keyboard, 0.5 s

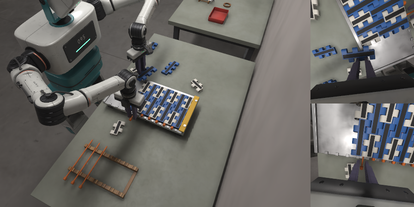R -114 911 601, 0 100 0, 90 0 -43, 20. L -79 874 862, 0 100 0, -68 0 -73, 19. Base. Camera 1827, 0 80 59, 100 0 0

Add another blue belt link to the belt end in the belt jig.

R> a18 r1 s37 L> a46 f2 s73 q16 x19
